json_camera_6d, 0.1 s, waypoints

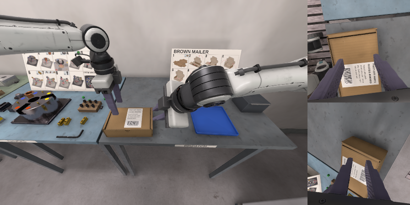R 10 47 419, -36 29 89, 2 95 -30, 28. L -162 15 456, 0 73 68, -2 -68 73, 66. Base. Head -5 43. Camera 457, 0 -73 -68
{"right": {"position": [0.010, 0.047, 0.419], "rotation": [0.934, 0.089, 0.347, 0.022, 0.952, -0.304], "gripper": 0.028}, "left": {"position": [-0.162, 0.015, 0.456], "rotation": [-1.000, 0.015, -0.018, -0.024, -0.682, 0.731], "gripper": 0.066}, "base": [0.000, 0.000, 0.000], "head": [-0.092, 0.752]}

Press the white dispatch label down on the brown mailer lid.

{"right": {"position": [0.048, 0.026, 0.423], "rotation": [0.936, 0.123, 0.329, 0.026, 0.910, -0.414], "gripper": 0.040}, "left": {"position": [-0.127, 0.031, 0.464], "rotation": [-1.000, 0.015, -0.017, -0.023, -0.678, 0.735], "gripper": 0.066}, "base": [0.000, 0.000, 0.000], "head": [-0.092, 0.752]}
